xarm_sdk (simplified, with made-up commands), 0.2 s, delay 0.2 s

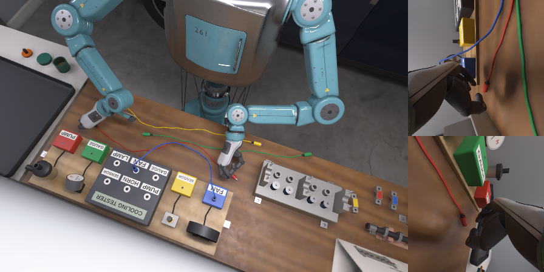R 429 -383 34, -29 -60 -74, 90 -44 0, 9, tips 17 29 105, 18 63 105, 6 43 73. L 435 214 33, 27 61 -75, -91 41 0, 13, tips 17 -27 106, 18 -66 107, 6 -43 75. Base. Camera 716 159 927, -38 -11 -92, -35 94 4
right.set_servo_cartesian([429.3, -382.7, 33.6, -179.9, 42.0, 64.2])
right.set_gripper_position(81)
right.move_thumb(17.3, 29.2, 104.8)
right.move_index(18.3, 63.2, 105.4)
right.move_middle(6.2, 43.5, 72.7)
left.set_servo_cartesian([435.0, 214.2, 33.2, 179.8, 41.7, -114.2])
left.set_gripper_position(112)
left.move_thumb(16.9, -27.1, 106.1)
left.move_index(17.5, -66.1, 107.3)
left.move_middle(6.3, -43.4, 74.5)
base.move(0.0, 0.0, 0.0)

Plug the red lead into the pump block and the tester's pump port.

right.set_servo_cartesian([432.6, -380.1, 27.2, -179.9, 42.0, 64.6])
right.set_gripper_position(114)
right.move_thumb(17.0, 26.9, 106.7)
right.move_index(16.8, 66.8, 107.7)
right.move_middle(6.2, 43.6, 74.3)
left.set_servo_cartesian([442.5, 216.3, 27.1, 179.8, 41.7, -114.2])
left.set_gripper_position(110)
left.move_thumb(17.0, -27.0, 106.2)
left.move_index(17.5, -66.3, 107.3)
left.move_middle(6.2, -44.2, 74.1)
base.move(-0.1, -0.1, 0.0)
